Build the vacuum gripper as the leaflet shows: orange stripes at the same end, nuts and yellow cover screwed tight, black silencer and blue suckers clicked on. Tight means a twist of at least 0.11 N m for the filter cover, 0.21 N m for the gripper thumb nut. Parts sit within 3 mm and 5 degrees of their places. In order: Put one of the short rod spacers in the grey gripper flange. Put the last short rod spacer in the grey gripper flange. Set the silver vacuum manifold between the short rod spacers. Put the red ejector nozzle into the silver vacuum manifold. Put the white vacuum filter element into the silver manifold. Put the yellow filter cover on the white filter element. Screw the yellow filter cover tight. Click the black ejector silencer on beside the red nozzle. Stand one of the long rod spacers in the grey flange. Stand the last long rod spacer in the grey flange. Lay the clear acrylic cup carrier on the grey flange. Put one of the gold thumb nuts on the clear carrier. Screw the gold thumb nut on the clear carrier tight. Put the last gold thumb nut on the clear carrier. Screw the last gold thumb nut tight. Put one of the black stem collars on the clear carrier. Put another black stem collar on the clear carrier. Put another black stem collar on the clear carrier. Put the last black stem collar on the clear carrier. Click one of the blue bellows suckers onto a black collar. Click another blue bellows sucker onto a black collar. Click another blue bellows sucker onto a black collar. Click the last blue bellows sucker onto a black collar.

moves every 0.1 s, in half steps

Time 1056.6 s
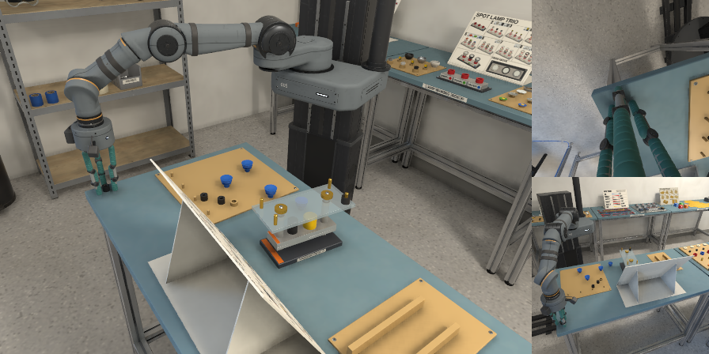C532 R388665501500600500550500587035e438566517

hold
R500500500500500500478
hold
hold
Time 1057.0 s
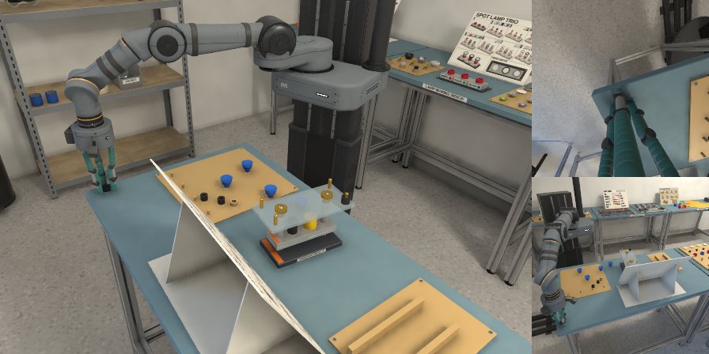C532 R388665501500600500550500587024e438566517

hold
hold
hold
hold
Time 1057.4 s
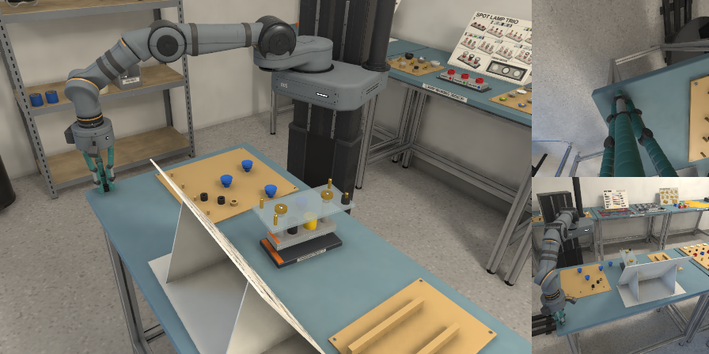C532 R388665501500600500550500587019e438566517

hold
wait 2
R500490500
R500476500
R500454500
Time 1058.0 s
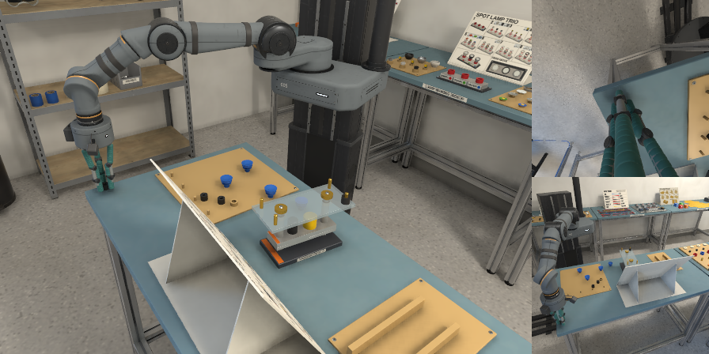C532 R387663501500600500550500587019e439564517

R501434501
R503420500
R504418499
R510430496
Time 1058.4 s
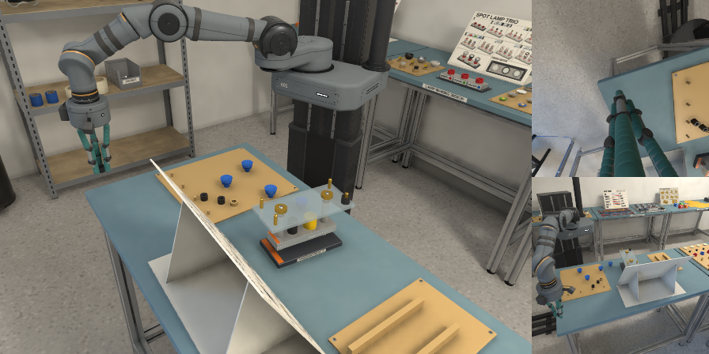C532 R388647501500600499550501586019e441552517

R519446490
R532462481
R544474471
R562480460
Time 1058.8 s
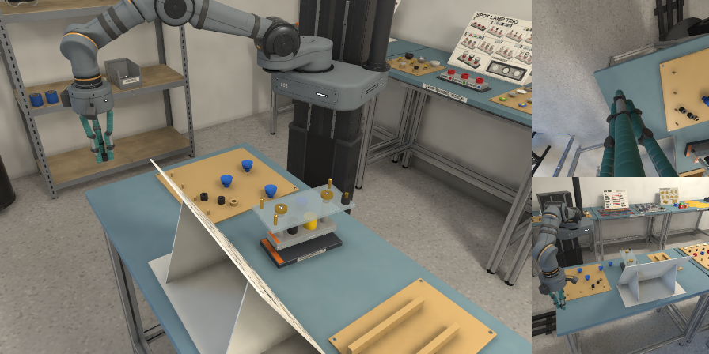C532 R394638497500600499550501586019e447543514

R576480452
R585478447e569460459
R589478445
R590478444
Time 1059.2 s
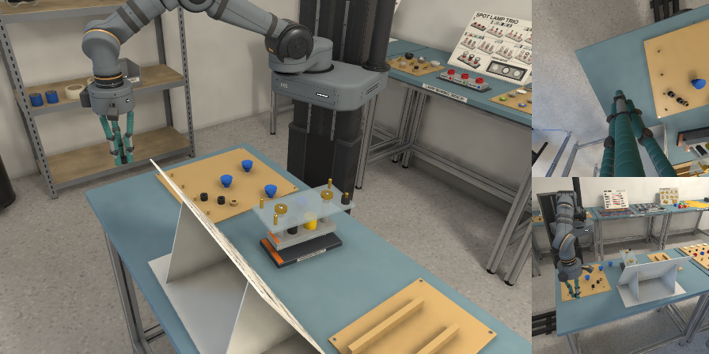C532 R409634487500600499550501586019e461533506

R589478445
R589478445
R590476444501500499500
R590476444
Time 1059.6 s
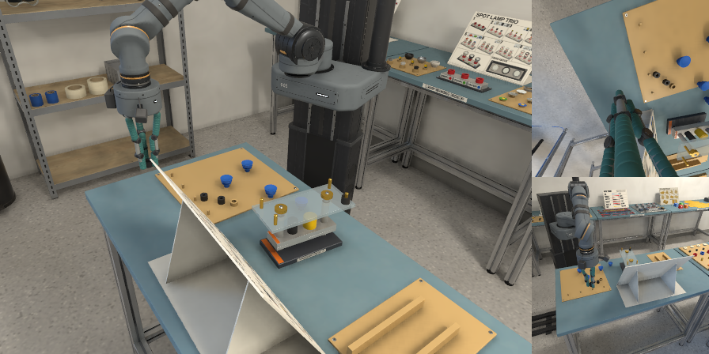C532 R431628473499600500550501586019e476525499

R590478444
R589478445
R589478445
R590478444
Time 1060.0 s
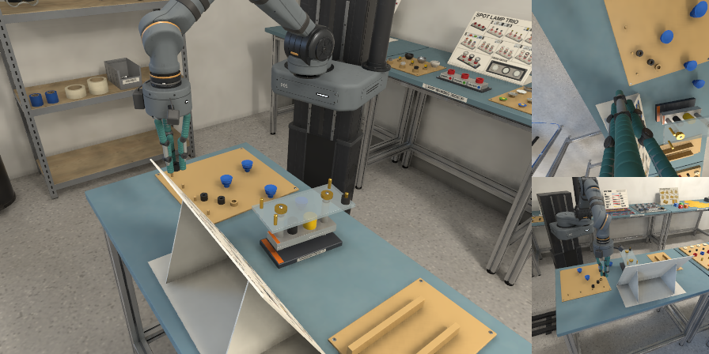C532 R448624462499600500550500586019e491520493

R589478442
R589478445
R589478445
R589478445
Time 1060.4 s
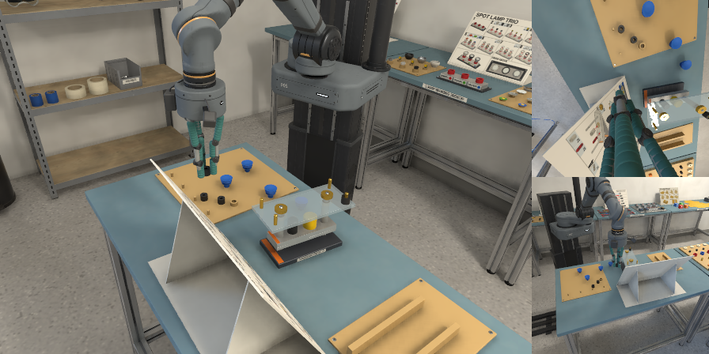C532 R470618448500600500550500586019e504517488

R589478442
R590478444
R589478445
R585478447
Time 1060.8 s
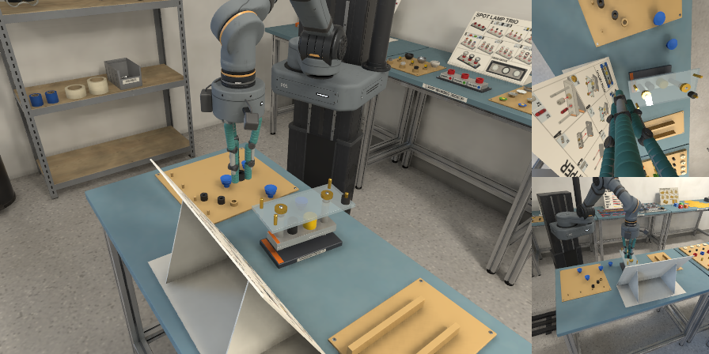C532 R489613436499600500550500586019e516517483

R577482451
R564490460
R549500470
R532518481
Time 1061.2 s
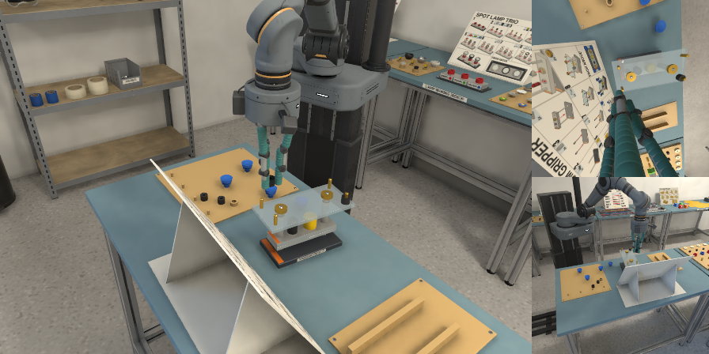C532 R504611426499600500550500586019e524519478

R519536488
R509552492
R503560497
R500548500
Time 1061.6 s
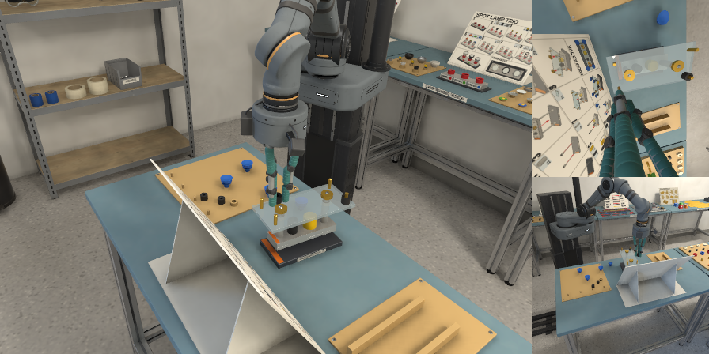C532 R506621425500600501550499586019e525523475

R499530501
hold
R500504500
hold
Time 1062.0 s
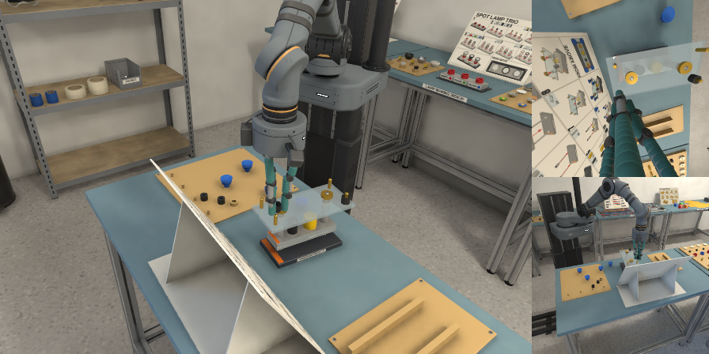C532 R506625425500600500550500586019e525524474

R500500500
hold
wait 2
R499506501
R499514501
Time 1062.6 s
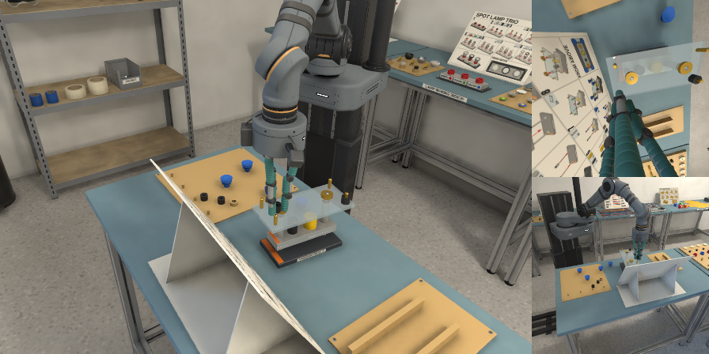C532 R506625425500600500550500587019e525524474

R499518501
R500518500
R500522500
R500526500
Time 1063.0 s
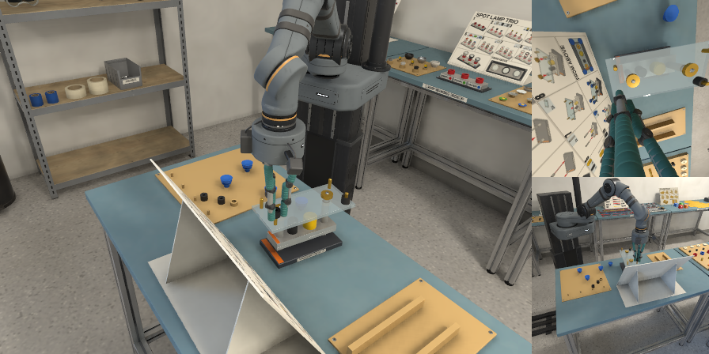C532 R506629425500600500550500587019e524526472

R500528500
R500524500
R500514500
hold
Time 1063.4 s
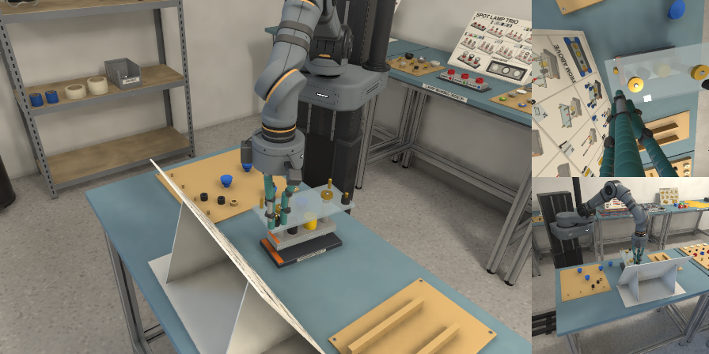C532 R506635425500600500550500586019e524529471

hold
R500500500500500500512
hold
hold
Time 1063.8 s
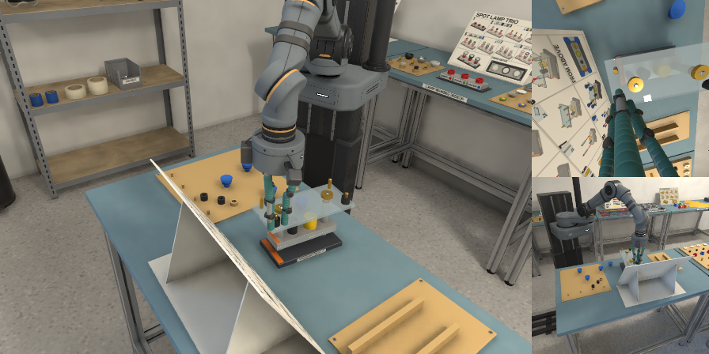C532 R506635425500600500550500586027e524529471

hold
R500498500
R500490500
R500476500
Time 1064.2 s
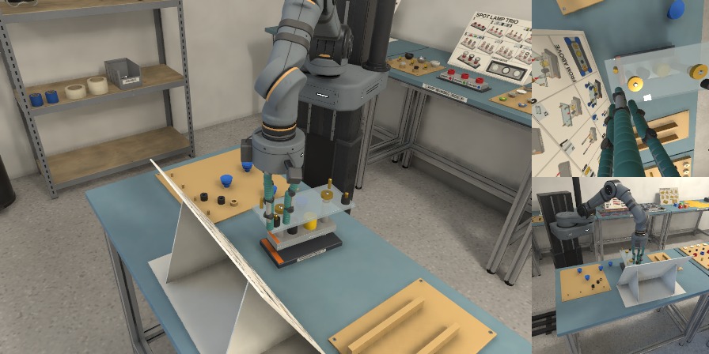C532 R506634425500600500550500586031e524528471

R500456500
R499438501500498500504
R498436504500496500500
R494448508e504480518
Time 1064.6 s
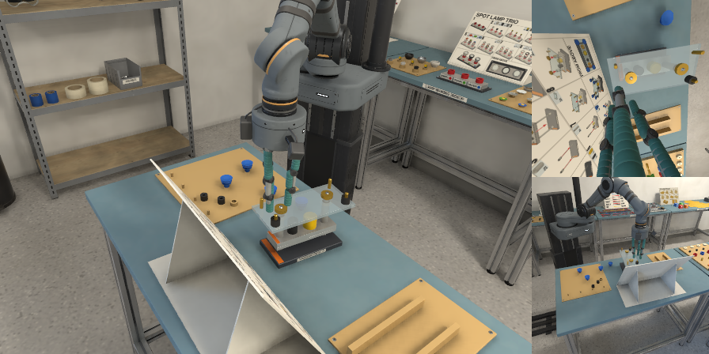C532 R506621426500600499549501587035e525522475

R487468518501498499500e498486518
R477486531501498499500
R465504545500498500500
R455516557500496500500
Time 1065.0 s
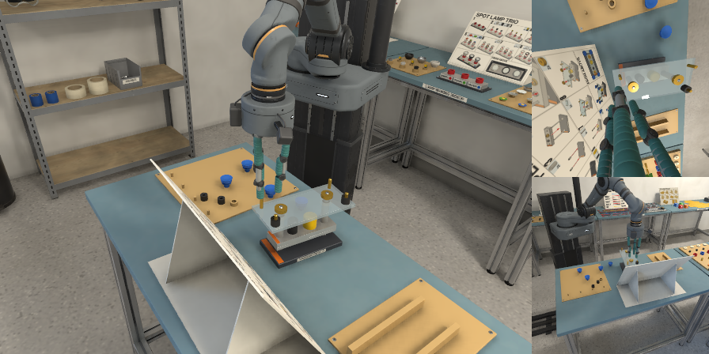C532 R501618432500600499548501588035e523518480

R448524570
R440530577501496501500
R436532581501494501500
R436530584501494499500
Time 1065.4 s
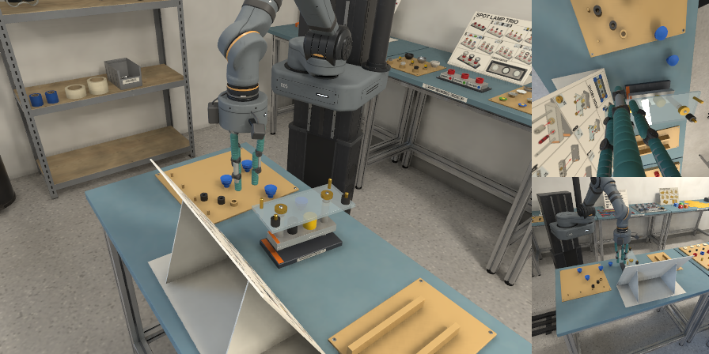C532 R489625448500600499544501590035e516515487

R436530584501496499500
R438530582501496501500
R438532582501494501500
R438532582
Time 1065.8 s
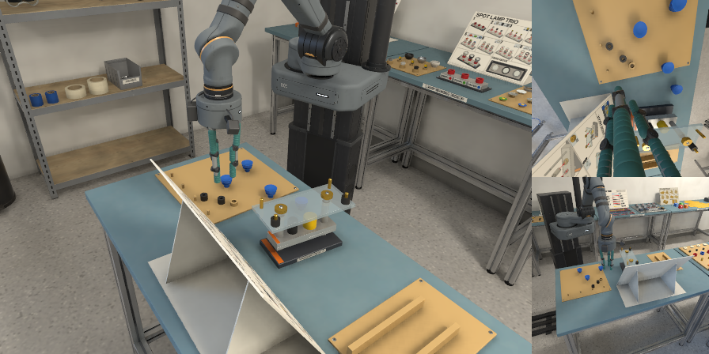C532 R474632469500600500540500592035e505515494

R438530582501496501500
R440528577501494501500
R452528563
R464530549500498500500
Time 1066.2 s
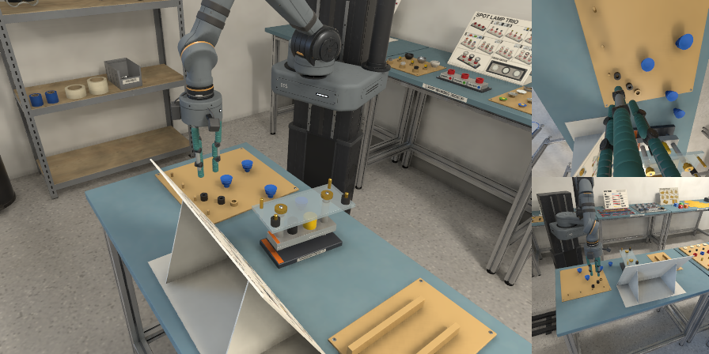C532 R462639484500600500537500593035e493516501

R474538533500498500500
R483548522501496501500
R491558511e473542490
R497562503501498501500e478546485
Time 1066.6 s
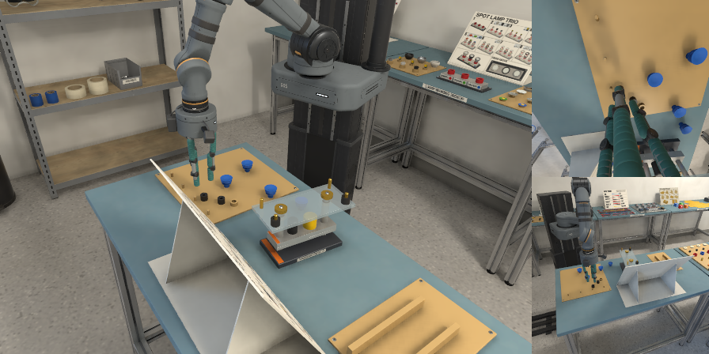C532 R459650488500600500535500594035e485523501

R501548499
R501530499
R500514500
hold
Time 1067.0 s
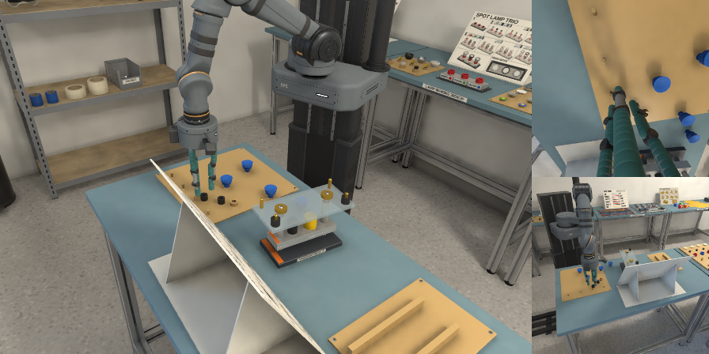C532 R459656488500600500535500594035e482529499

hold
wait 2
R503506500
R504514502
R504526502
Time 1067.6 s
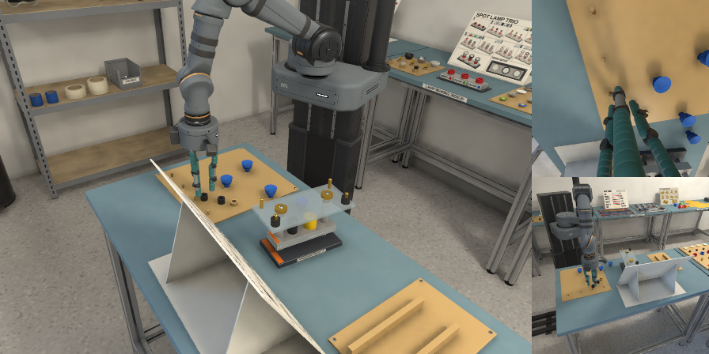C532 R460657488500600500535500594035e482530499

R503532500
R501528499
R500518500
R500508500
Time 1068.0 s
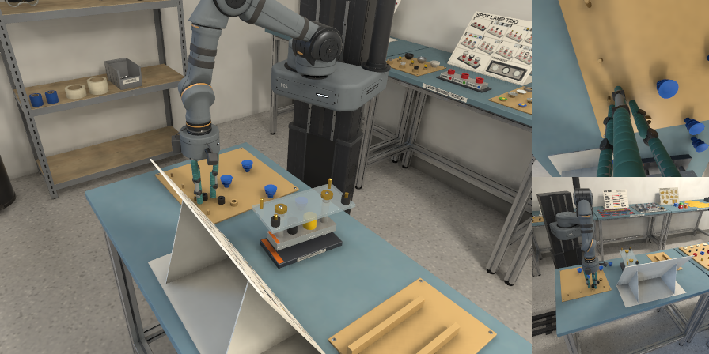C532 R460663488500600500535500594035e480534497

hold
hold
R500500500500500500478
hold
hold
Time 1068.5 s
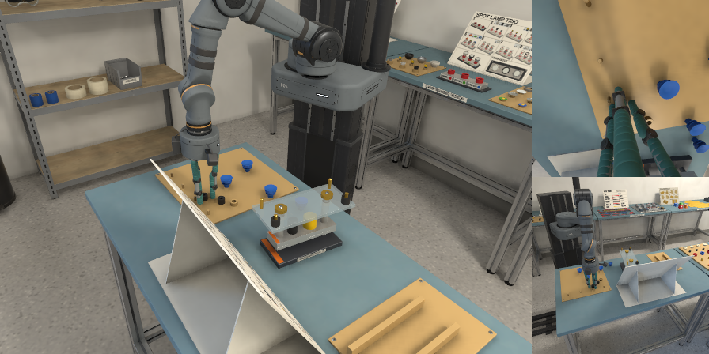C532 R460664488500600500535500594029e480535497

hold
hold
hold
hold
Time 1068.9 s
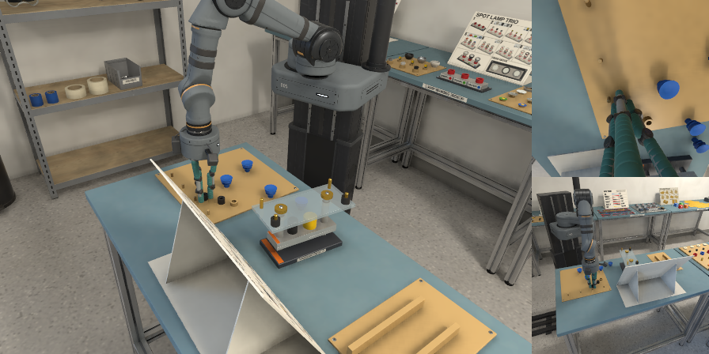C532 R460664488500600500535500594019e480535497

hold
hold
hold
R500490500
R501480499
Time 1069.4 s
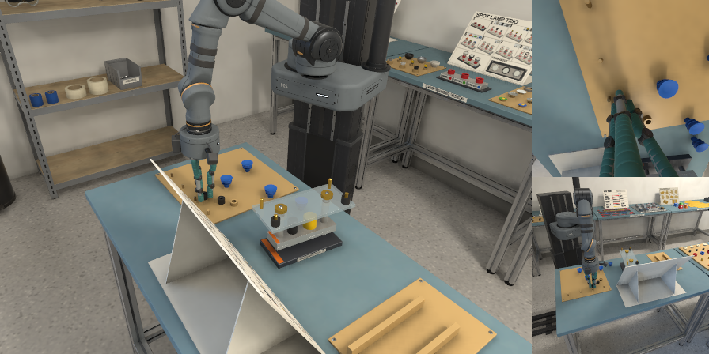C532 R460663488500600500535500594019e480534497

R507466493
R516456485
R523454472
R533458460
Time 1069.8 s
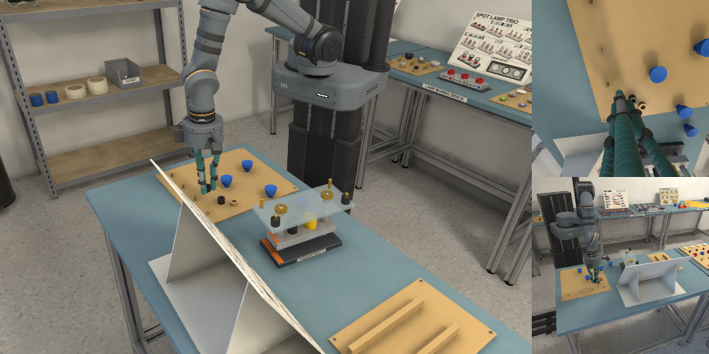C532 R464653484499600500535500594019e486527497

R544456447
R551450437
R555446433
R557444432
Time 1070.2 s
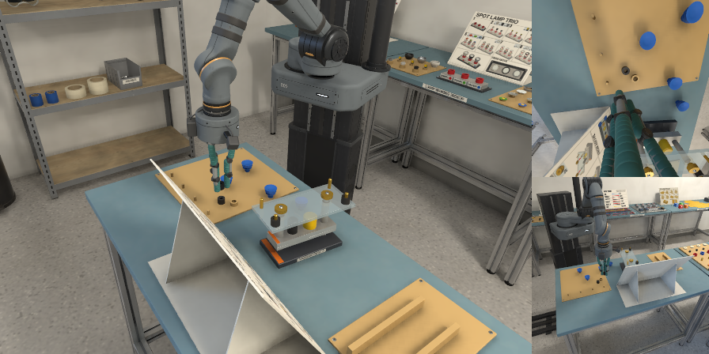C532 R475642470499600500535500594019e500520492

R555444430499498499500
R554446432
R555446433
R555446433
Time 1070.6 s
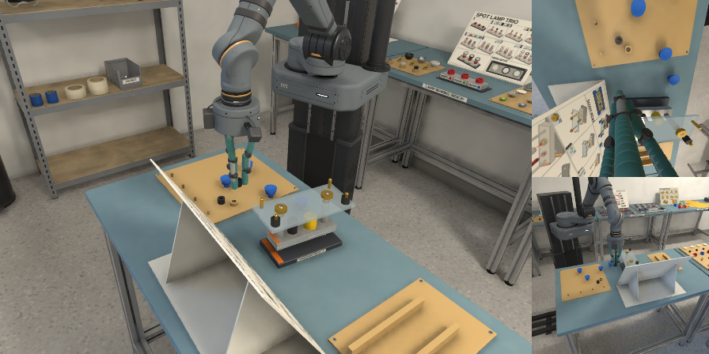C532 R487629455499600500534500594019e512516489

R554448435
R549454439
R539466451
R530480462
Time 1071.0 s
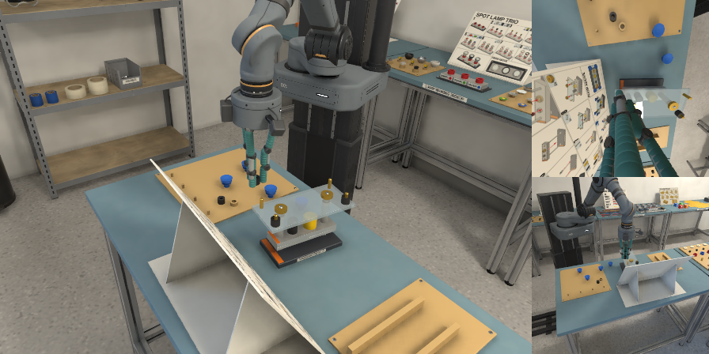C532 R496620443499600500534500594019e521514486

R522504474
R514522483
R506526492
R500522497
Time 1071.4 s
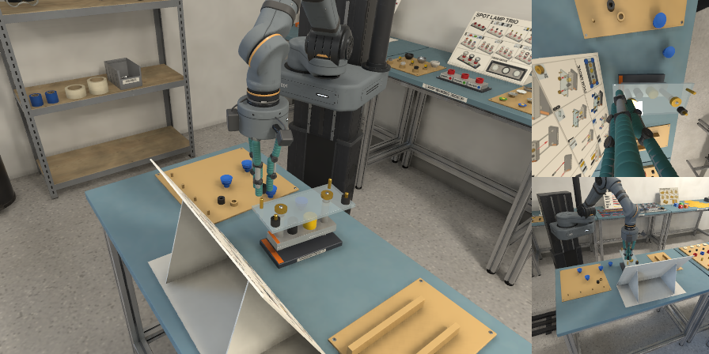C532 R499624440500600500534500594019e522517483

R499514501
hold
R500500500
hold
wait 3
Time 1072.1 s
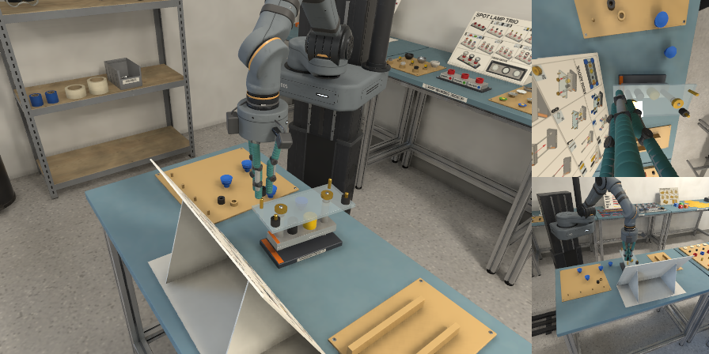C532 R499625440500600500534500594019e522517483

R501506499
R501514499
R501518499
R500518500
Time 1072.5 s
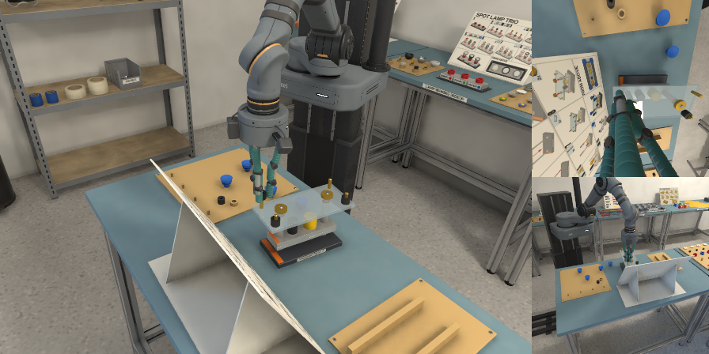C532 R499628440500600500534500594019e521519481

R500520500
R500526500
R500526500
R500524500
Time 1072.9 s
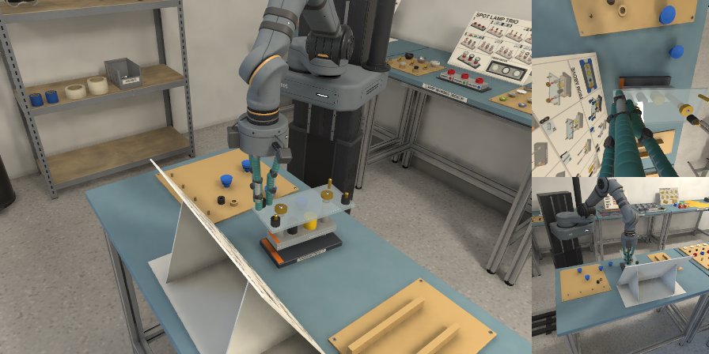C532 R499633440500600500534500594019e520521479

R500514500
hold
hold
R500500500500500500512
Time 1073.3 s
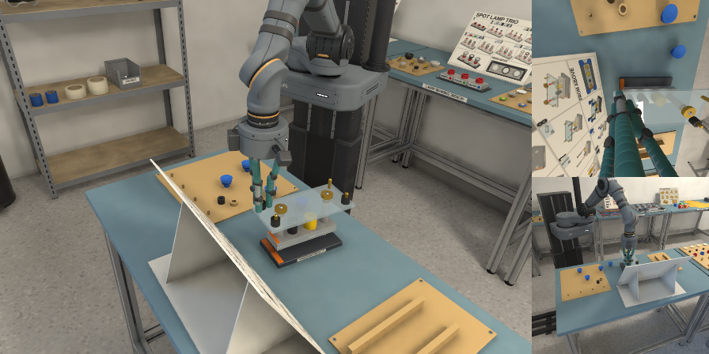C532 R499635440500600500534500594019e520522479

hold
hold
hold
R500496500
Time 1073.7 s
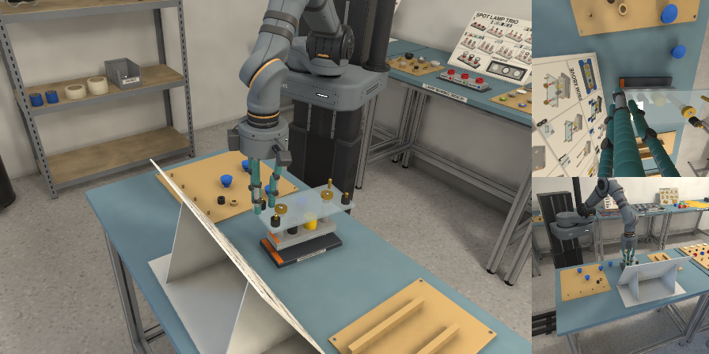C532 R499635440500600500534500594031e520522479

R500486500
R499470501
R499456501500494500500
R497452506501490499504
